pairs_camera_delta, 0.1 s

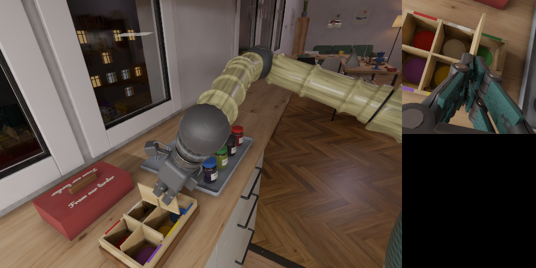R -88 144 474, -41 66 63, 49 -42 76, 3. Base. Camera 1363, -4 -89 -46

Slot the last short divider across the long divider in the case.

position x=+1 y=+5 z=+2 grip=-3 | base forward=+0 left=+0 turn_left=+0.0
